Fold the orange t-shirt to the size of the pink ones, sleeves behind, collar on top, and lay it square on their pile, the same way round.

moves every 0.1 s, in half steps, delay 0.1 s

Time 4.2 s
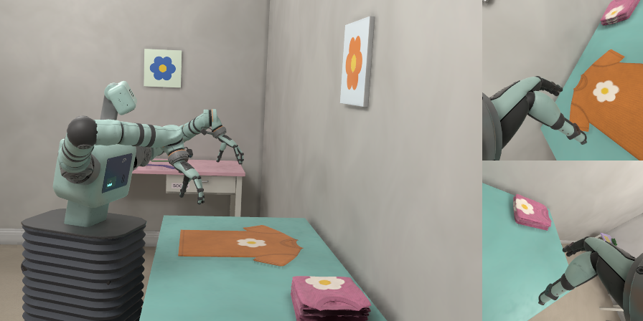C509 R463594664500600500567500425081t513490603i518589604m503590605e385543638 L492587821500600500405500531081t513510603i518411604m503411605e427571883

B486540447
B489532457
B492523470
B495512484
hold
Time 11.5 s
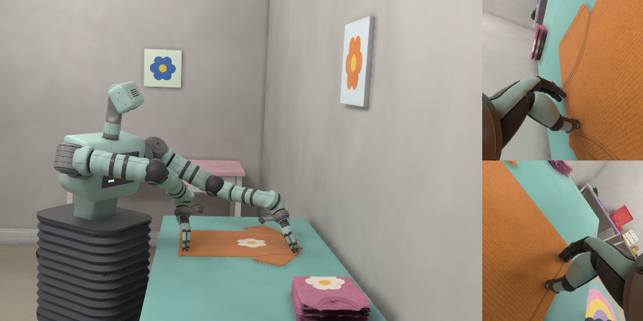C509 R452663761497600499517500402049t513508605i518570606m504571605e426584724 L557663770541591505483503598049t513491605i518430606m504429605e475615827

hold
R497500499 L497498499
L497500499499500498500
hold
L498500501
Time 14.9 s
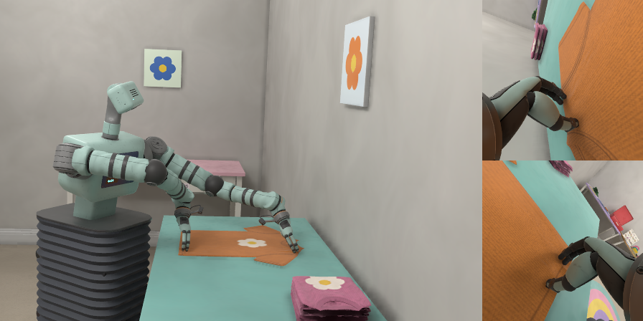C509 R452664761497600499517500402041t513511605i518565606m504562605e426585725 L558664770541591504483504598039t512488605i517434605m504438605e475615825

Ri500494500m500495500 Lt501495500m500505500
Rt500505500i500494500m500495500 Lt501495500i501505500m500505500
Rt500505500i500494500m500495500 L498504501t501495500i501505500m500505500
Rt500506500i500494500m500495500 Lt501495500m500505500
Rt500506500i500493500m500494500 Lt501495500i500505500m500506500
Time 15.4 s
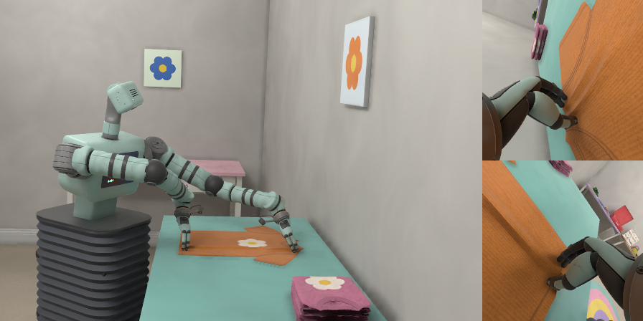C509 R452664761497600499517500402030t513514605i518558606m504555606e426585725 L558664770541591504483504598030t512484605i517437605m504446606e475615826

Rt500506500i500493500m500494500 Lt500494500i500505500m500506500
R497500499t500507500i500493500m500494500 Lt500494500i500505500m500506500
R497502499t500507499i500493499m500494499 Lt500494500i501506500m500506500
Rt500508499i500492499m500494499 Lt501494500i501506500m500506500
Ri500493500m500494500 Lt500494500i501506500m500506500
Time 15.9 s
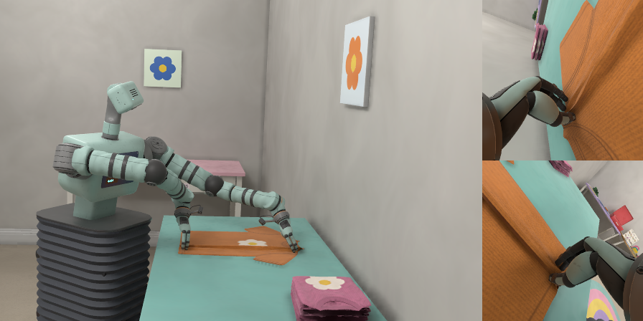C509 R452664761497600499517500402014t513521605i518549606m504547605e426585725 L558664769541591503483504598017t512477605i517441606m504454606e475615825

Rt500506500i500494500 L497504504t500493499i500507499m500507499
Rt500505500i500493499m500495500 Lt500493500i500507500m500506499
Rt499506500i500494498m500494500 Lt500493500i500506500
Rt500508499 Lt500493499i500506500
R499504498t500511497i499494498m500497498 Lt500491499i500507499
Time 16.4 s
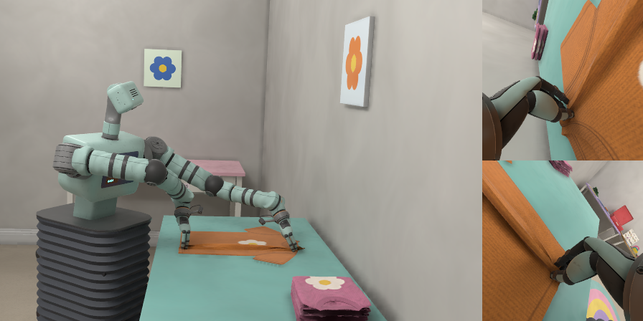C509 R452664761497600499517500402003t513525605i518541605m504541606e426585725 L558663770541591504483504598005t512472606i517448606m503459607e475615826

Rt502525490i498485493m501492495 Lt500496499i501508500
Rt504537481i496477487m501488492 Li501507500
R500502500t505539479i496475485m500486492 L496504502t502481494i500511496m501508496
L496506502t504467485i498519490m501512493
Rm500486491 Lt506458476i498523485m501516490
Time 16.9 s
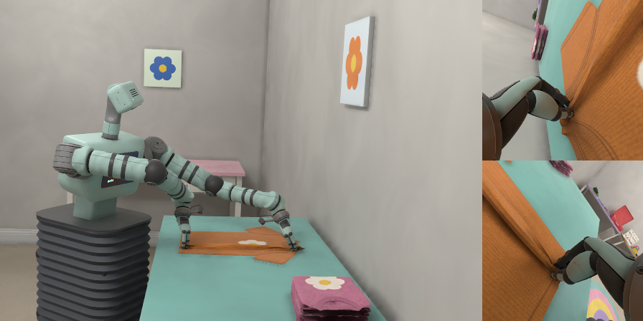C509 R452664761497600499517500402001t513527605i518540605m504540606e426585725 L558663769541591504483504598001t512470606i518455606m504459607e475615826

R497504499t505539478m501486491 Li498522486
hold
R497502499i496475484 Li498522487
Rm502486491 L498502501
hold
Rt505539478i496475484
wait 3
R497504499
hold
L498504501
R499502498
hold
R497504499
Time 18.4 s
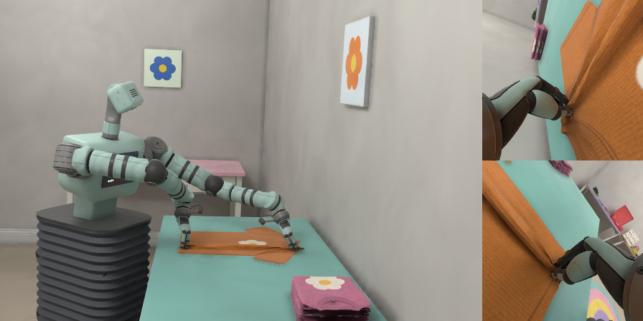C509 R452664761497600499517500402000t513527605i518541605m503540606e426585725 L558663770541591504483504598000t513468605i518455605m503459607e475615826

hold
L496502502
hold
R497502499 L498504501
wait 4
R497492499 L498492501501500502500
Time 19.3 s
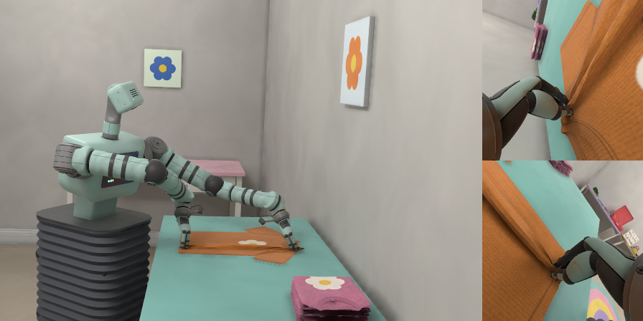C509 R452664761497600499517500402000t513527605i518541605m503540606e426585725 L558663770541591504483504598000t513468605i518455605m503459607e475615826

R497480499 L499482503
R496468502497502499500 L499470503500498500500
R495460503 L496460502500498500500
R493456504 L495454503500498500500
R495454503500498500500 L496452506500498500500
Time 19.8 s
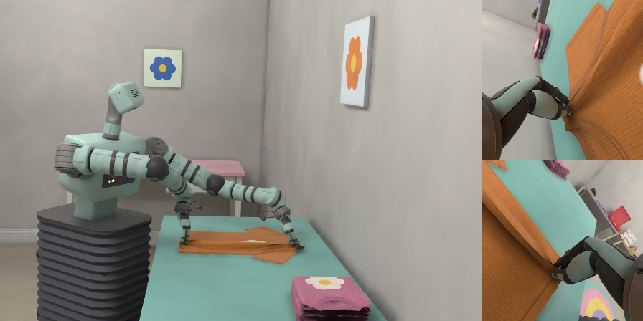C509 R452658762497600498517499401000t513527605i518541605m503540606e426580725 L558658770540591505482503598000t513467605i518455605m503460606e475613828

R496452502500496500500 L497450508500498500500
R496450502500496500500 L496448511500496500500
R496448502500496500500 L495450512500496500500
R495450503e498472496 L495450516500496500500
R496454505500496500500 L496452518500496500500
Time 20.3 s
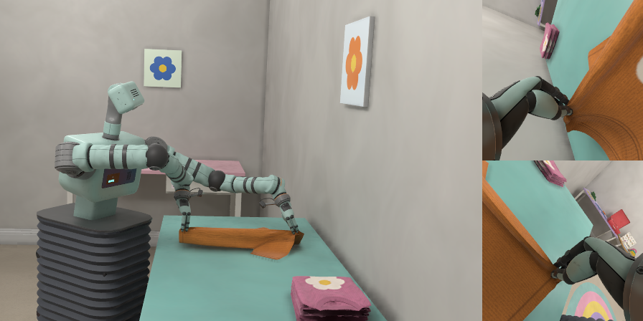C509 R451645762497600498520499402000t513527605i518541605m503540606e426570724 L558645773540591506479503598000t513467605i518455605m503461606e477610833

R497458504500496500500 L496456518
R496462502 L496458518500498500500
R496466502500498500500 L493462517500496500500
R496470502500496500500 L495468516
R496476502 L495476512500498500500
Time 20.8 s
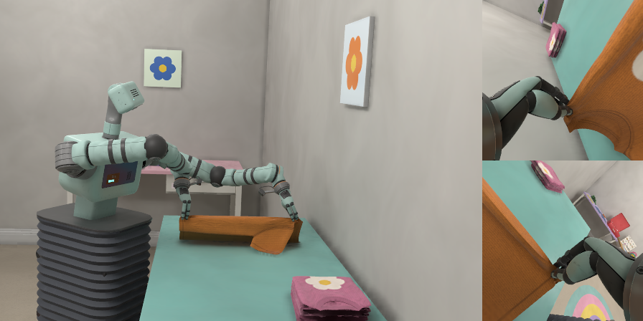C509 R451634764498600498523499403000t513527605i518541605m503540606e425562723 L557634778540591507476503597000t513467605i518455605m503461606e478606839

R497486499 L496484506
hold
hold
hold
hold
L496496500
